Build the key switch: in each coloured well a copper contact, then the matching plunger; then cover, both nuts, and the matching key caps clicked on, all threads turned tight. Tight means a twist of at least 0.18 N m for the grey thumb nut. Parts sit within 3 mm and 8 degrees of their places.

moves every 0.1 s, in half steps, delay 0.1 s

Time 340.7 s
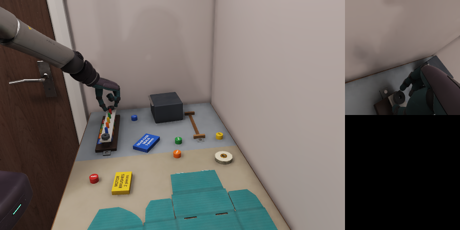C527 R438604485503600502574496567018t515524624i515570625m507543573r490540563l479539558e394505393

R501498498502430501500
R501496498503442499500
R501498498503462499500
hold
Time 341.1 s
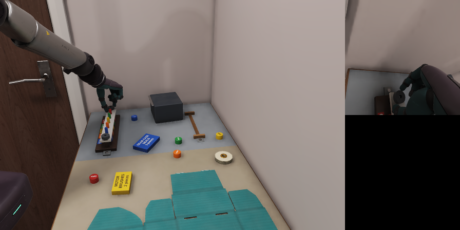C527 R438605485501600503541497591018t515524624i515570625m506543574r490540565l478539560e411505385

hold
R498500499
hold
hold
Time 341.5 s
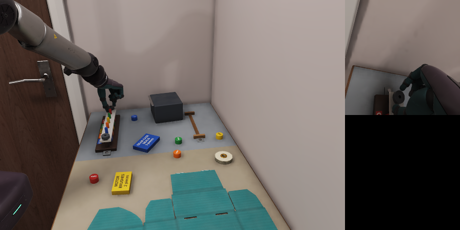C527 R438604485501600504534496594018t515524624i515570625m506543574r490540565l478539560e415506383

hold
Rt500505500i500495500
hold
Rt500505500i500495500
Rt500505500i500495500
Rt500505499i500494499
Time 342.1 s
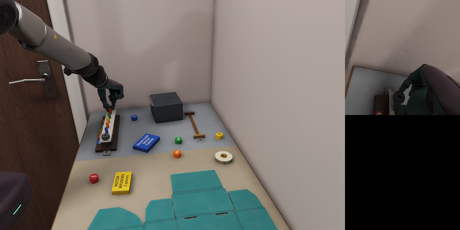C527 R438605485501600504534496594011t515528625i515566626m506543574r490540565l478539560e415506383

Rt501517495i502483494m500500498r500501498l501501498
Rt503528489i505472488m501500497r500500497
Rt504531487i506470486m501500497r500500497l501500497
R496498498500506500500t503532486i506469486m500500497r500500497l500500497
R498498499500516500500m500500497r500500497
R498498499500526500500t503531487m500500497r500500497l500500498
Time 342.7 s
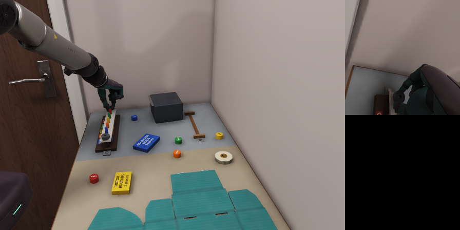C527 R438605485501600504534496594008t515530624i515564625m507543571r490540562l479540557e414506383

R498498499500532500500m500500497r500501497l501501498
R498498499500534500500
R499498497500536500500m500500497r500501498l500501498
R499498497500536500500
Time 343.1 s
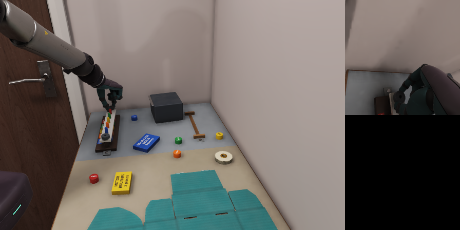C527 R438605485501600503549496587008t513530624i515564625m507543567r490541559l479541554e406505387

R499498497501536498500
R499498497501536498500t507531487m500501498r499501499l500501498
R499498497501534498500
R498498499500536500500
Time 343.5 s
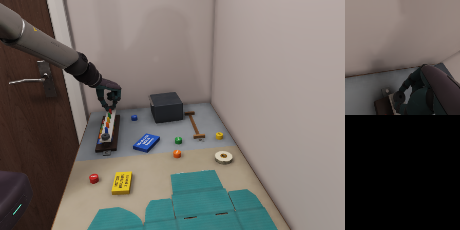C527 R438605485502600503565496576008t513530624i516564625m507544564r490541557l478541552e396504391

R498498499500536500500m500501499r500501499
R498498499500530500500
hold
hold
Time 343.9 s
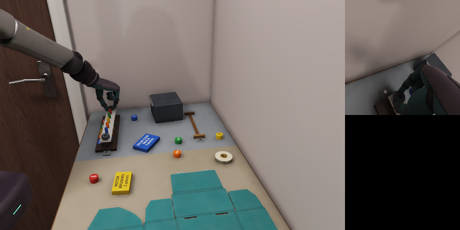C527 R438605485503600503579496562009t514530624i515564625m507545563r490542556l478542551e390505395

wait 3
Rt503517495i503484495
Rt501500500i500499500
Rt500498500i500502500
Rt500496500i499504500
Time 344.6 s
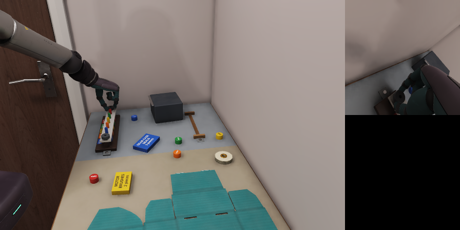C527 R438605485503600503581496559010t514529624i516565626m507545563r490543556l478542551e389506395

Rt501494500i500505500m500499503r500499502l500499501
Ri500505500m500499506r500497503l501497503
Rt501498500i500501500r500498506l500499504
Rm500500506r500499504l500499503
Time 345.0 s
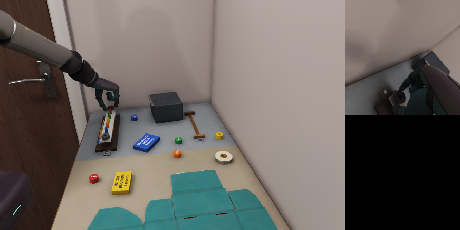C527 R438605485503600503581496559019t514524624i515570626m507544566r490541558l478540552e389506396

R501496498500512500500m500500505r500500503l500501504
R501494498500534500500m500500502r500500502l501499504
R505496489515540510500m499500502r500500502l501499504
R516504472540530528500r500500502
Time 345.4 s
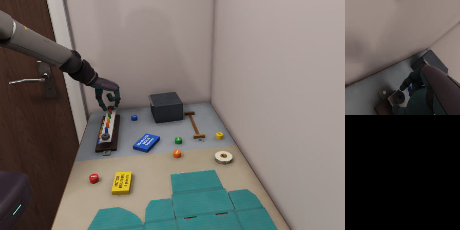C527 R438604485503600502584496554018t515523624i515570626m507544572r490540563l478540557e388506396

R525504463551514533500m500500502r500500502
R519502469539506525500r500500502
Rm500500501
hold
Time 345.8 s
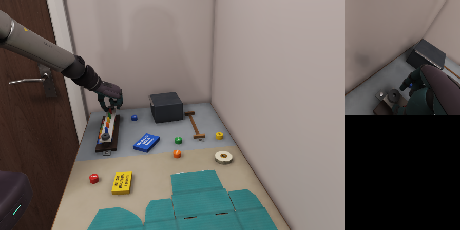C527 R441605482490597524591500542018t515523624i515570626m506544573r490540565l479539560e390503392

R499498497504500502500
R499498497
hold
hold
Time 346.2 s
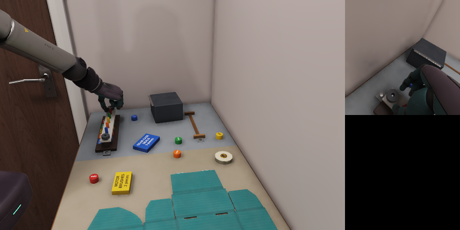C527 R441605482488595527591500541018t515523624i515570626m506544574r490540566l479539560e391503391

R515500501
R527500504
R518500513
R497498521
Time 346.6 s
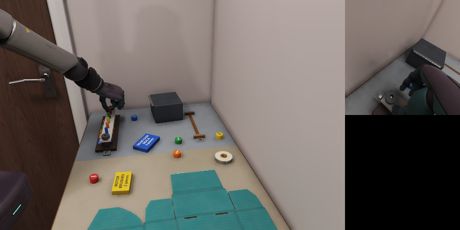C527 R443605482488595527591500541018t515523624i515570626m506544574r490540566l479539560e392503391

R483498525
R480500532
R483500539t506502501
R483500540t509504501
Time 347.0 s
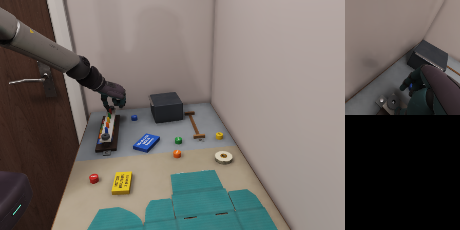C527 R442605485488596527591500542021t508521624i515570626m506544574r490540566l479539560e393504393

R462502519t511509500
R442500492t509512499
R452498470t502505499
R482496464t498499500
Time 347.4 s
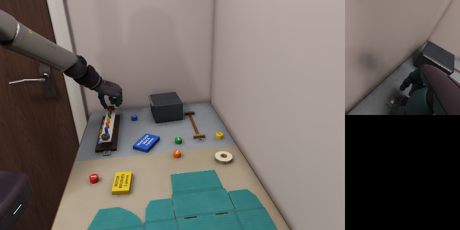C527 R437605489487595527591500542017t518525625i515570626m506544574r490540566l479539560e389505395

R509498464t497498500
R517500464t497498500
R516500454
R516500452i498494499
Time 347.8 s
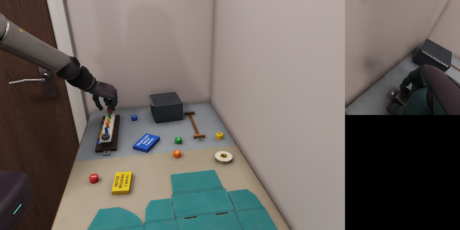C527 R434605486487595528591500542019t516525624i517573626m506544574r490540566l479539560e387503392

R535500477i499491498
R556498509i499491498
R547500527i500498499
R516500530i500501500
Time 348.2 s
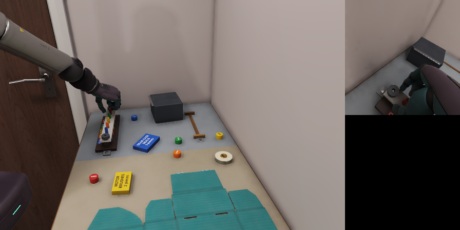C527 R440605481488595527591500542017t515524624i515568625m506544574r490540566l479539560e390503390

R490498531i500502501
R482498533
R485500540t505501500
R483500540t510502501
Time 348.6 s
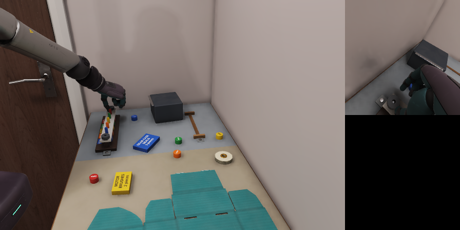C527 R442605485488596527591500541019t507523624i515570625m506544574r490540566l479539560e392504393

R457502524t514503501
R431502500t518507502
R443502486t520509501
R481498466t506503500
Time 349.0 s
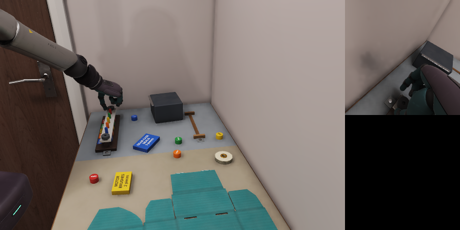C527 R437605489487595527591500542020t514522625i515570626m506544574r490540566l479539560e390505395

R509496462t498499500
R517498461
R516500454t496499500
R515500450
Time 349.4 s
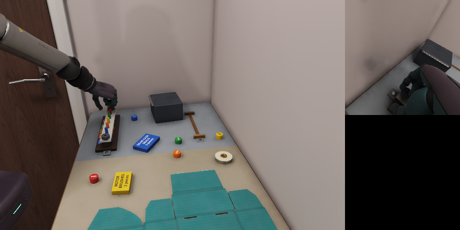C527 R434605486487595528590500543019t517524625i517574626m506544574r490540566l479539560e387503392

R518498473i499491498
R524498501498496499500i500491498
R521498526491478496500i500497499
R508498533485458490500i500500501
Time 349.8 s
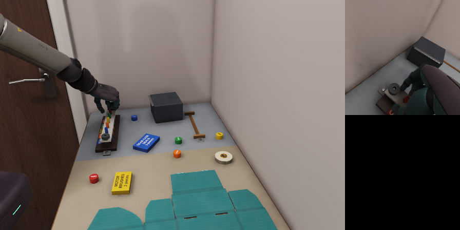C527 R437605480488595527591500542017t515524624i515570625m506544574r490540566l479539560e388502390

R499494529482440487500i500502501
R496494518481432484500
R497494512482430482500
R495496506485430481500
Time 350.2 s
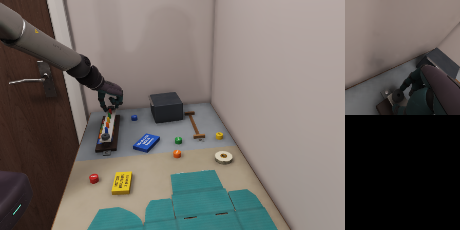C527 R439605484488598514575500566018t515524625i515570626m506544574r490540566l479539560e400504389

R496496505485430480500
R495496502488432479500
R495496502497450483500
R495498497503472488500
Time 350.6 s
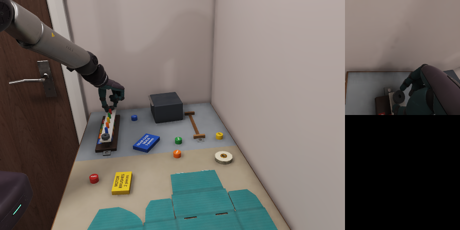C527 R439605485494600503549500587018t515524625i515570626m506544574r490540566l479539560e413506385

hold
hold
R498498499503500499500
hold
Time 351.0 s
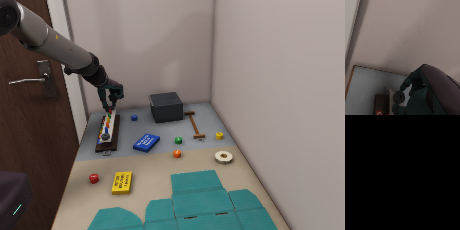C527 R438605485501600503533497594018t515524625i515570626m506544574r490540566l479539560e416507383

hold
hold
Rt500506500i500494500
hold
Rt500505500i500494500
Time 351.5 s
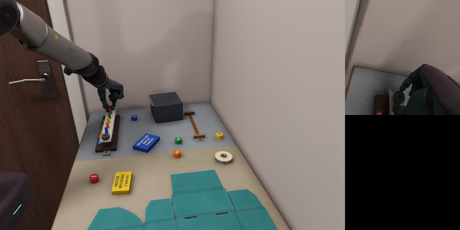C527 R438605485501600504534496594014t515527625i515567626m506544574r490540566l479539560e416507383

Rt500501499i500497499
Rt501513496i502486496m500500499r500501499l500500499
Rt502525491i504475490m500500497r500500497l500500497
R499498497500502500500t504532487i506469486l501500497
R499498497500510500500m500500497r500500497
R496498498501522498500t502524492i504477491m500500497r500500497l501501497
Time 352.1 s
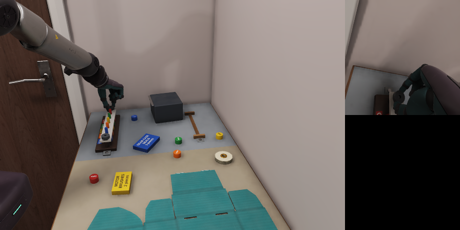C527 R438605485501600504534496594010t515529624i515564625m506544572r490540564l479539558e416507383

R496498500501530498500t502515496i503485495m500500497
R496498498501534498500t502514496i502486496m500500497r500500497l500500498
R498498499500536500500t503514496m500500497r500501497l500500498e445494527
R499498497500536500500m500500497l500500498
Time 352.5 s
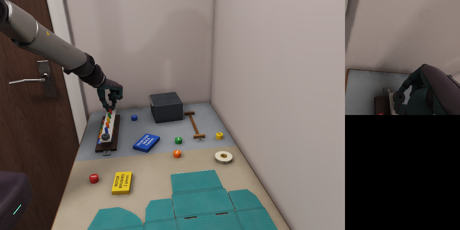C527 R438605485502600504547496588010t514529624i516564625m506544568r490540560l479540554e407505386

R499498497500536500500t504515496m500500497r500501498l500501498
R499498497501536498500t506518495i503482494m500500497
R498498499501536498500t506521493i503479492m500501498r499501498l500501499
R498496499501534498500t507524492i504476491l500501499
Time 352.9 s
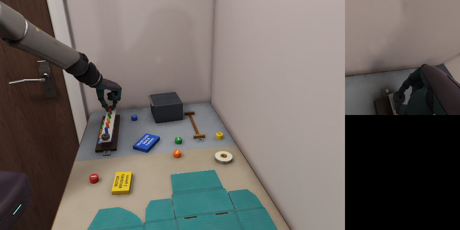C527 R438605485502600503561496579009t512530624i515564625m506544564r490541558l479540552e399504390

R498498499500528500500t508527490i505473489r500501499
R499498497500520500500t509530488i506471487r500502499
R499498497500516500500t509531487
R499498497500514500500t510531487i506471487
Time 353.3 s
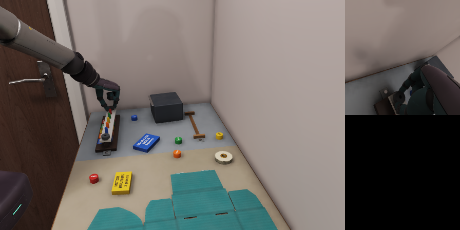C527 R438605485503600503574496567009t511530624i515564625m506545563r490542556l478541551e393505393

R499498497500514500500
R499498497500512500500
hold
hold
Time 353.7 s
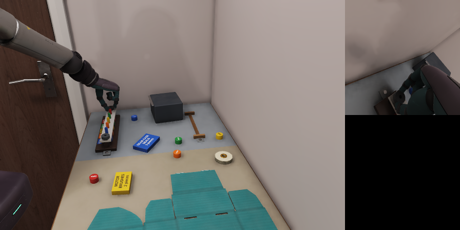C527 R438605485503600503580496560009t511530624i515564625m506545563r490543556l478541551e392505395

hold
hold
R499498497500500500500t512531487
hold
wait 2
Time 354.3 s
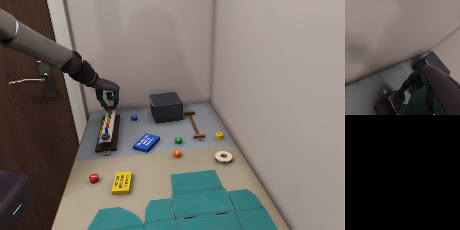C527 R438605485503600503580496560009t512530624i515564625m506545563r490543556l478541551e391505395

hold
R498498499500510500500
R498498499500516500500
hold
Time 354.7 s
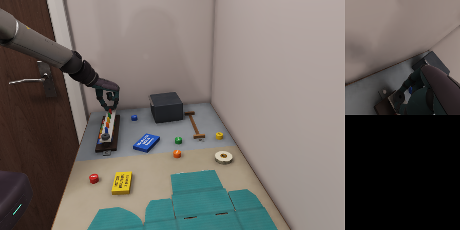C527 R438605485503600503581496558009t513530624i515564625m506545563r490543556l478541551e391506395

R498498499500510500500
hold
hold
hold
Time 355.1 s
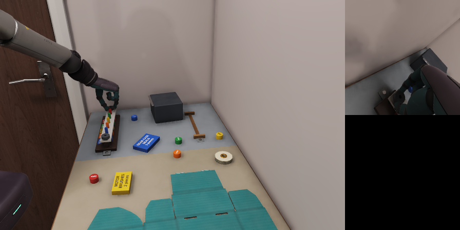C527 R438605485503600502584496554009t513530624i515564625m506545563r490543556l478541551e390506396

Rt509524492i504478492
Rt503508498i501492498
Rt500499500i500501500
Rt500497500i499503500
Rt501495500i500505500
Rt502494500i500505500m500499505r500498504l500500503
Rt502496500i500503500m500499506l500499503
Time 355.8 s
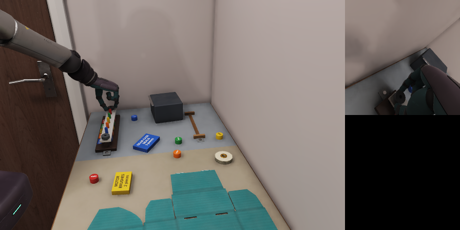C527 R438605485503600502584496553015t512527624i515567625m506545563r490543556l478541551e390506396

Rt502499500i500501500m500500506r500498507l501498506
Ri500499500m500500506r500500504l500499503
Rm500500502r500500504l500500503
Rm500500502l500500502
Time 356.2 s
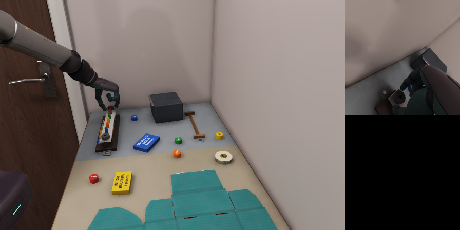C527 R438605485503600502585496553019t515523624i515570625m506544570r490541562l478540556e390506396

Rm500500502r500500502
Rr500500502
Rm500500502l501500501
Rr500499501
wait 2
R502496496501474498500
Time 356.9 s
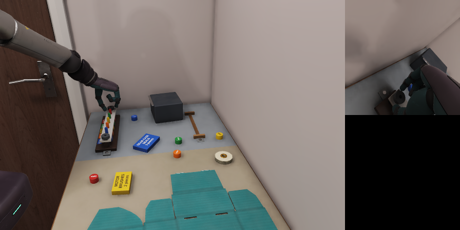C527 R438605485503600502585496553018t515523624i515570625m507544574r490540566l479540559e390506396

R502492496501450498500
R503494495501432498500
R502494496502426501500
R499498497500422500500
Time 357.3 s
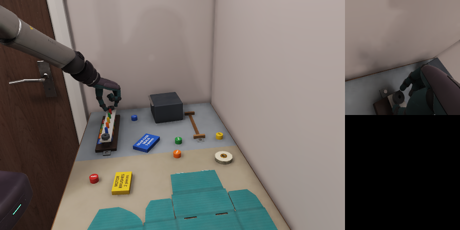C527 R438604485503600503568496574018t515523624i515570625m507544574r490540566l479540559e395505392

R501496498502426501500
R501496498503446499500
R501498498
hold
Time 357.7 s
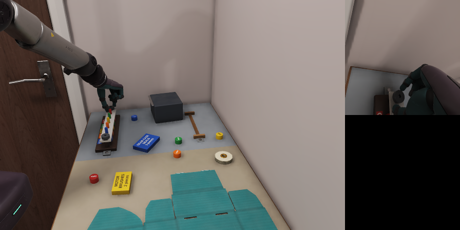C527 R439604485502600504536496593018t515523624i515570625m507544574r490540566l479540559e412506384

hold
hold
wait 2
Rt500504500i500495500
hold
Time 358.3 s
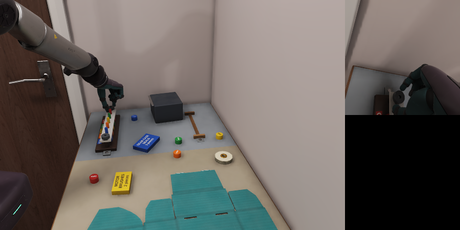C527 R438604485501600504534496594018t515523624i515570625m507544574r490540566l479540559e415506383

Rt500504500i500495500
Rt500503500i500499500
Rt500503501
Rt500499500i500498499
Rt501510497i502486496m500500499r500500499l500500499
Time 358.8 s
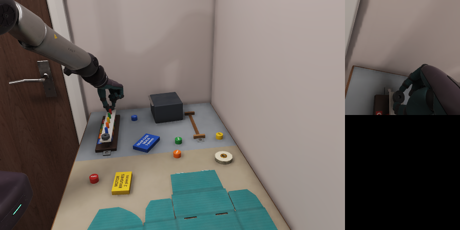C527 R438604485501600504534496594012t515528624i515566626m507544574r490540566l479540559e415506383

Rt502522492i504475491m500500497r500500497l500500497
Rt503530488i505468486
Rm500500497r500500497l501500498
R498498499500504500500i505469486m500500497r500500497l501501498
R496498498500510500500m500500497l501501498
R496498498500516500500t503529488m500500497r500500497l500500498
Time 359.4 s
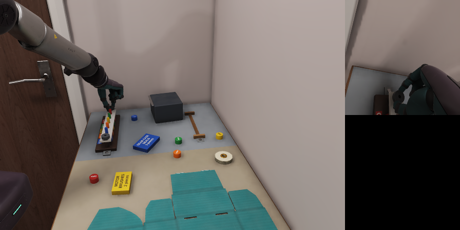C527 R438605485501600504535496594009t515530624i516563625m507544569r490540561l479540555e415506383

R499498497500520500500m500500497l500500498
R499498497500522500500m500500497r500501497l500500498
R499498497500524500500
R499498497500524500500t506529488m500500497r500501498l500501498
